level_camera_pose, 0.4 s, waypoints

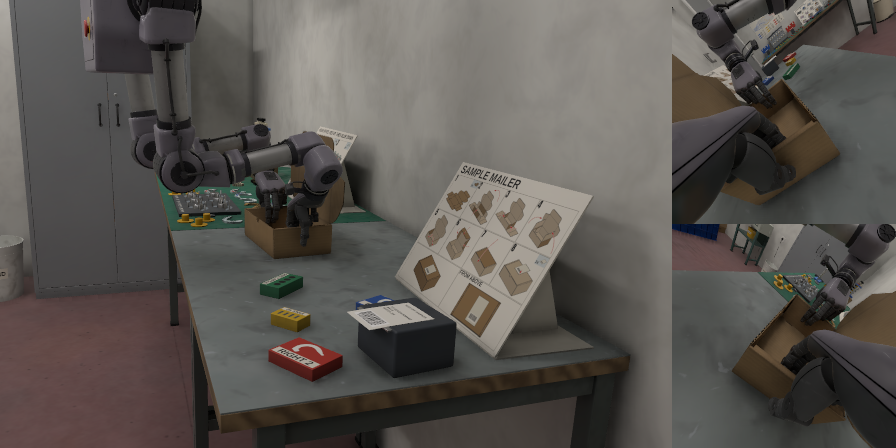R -80 372 1437, 2 100 2, -45 -1 89, 32, tips 15 23 124, 23 70 125, 5 70 125, -11 40 66, -27 37 59. L -182 370 1647, 7 99 -13, -44 15 89, 15, tips 15 -34 124, 22 -64 126, 5 -65 125, -12 -44 56, -28 -40 51. Base. Camera 420, 1 23 97, 100 -3 0
R480593609502600502455499589032t500500500i500500500m500500500r500500500l500500500 L454593662507599487456515589015t500500500i500500500m500500500r500500500l500500500 B500500500

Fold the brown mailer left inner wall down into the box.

R479595609500600501455499589032r500500505 L454594662503600492456508589001t502489496i499509497m500505498r500501500
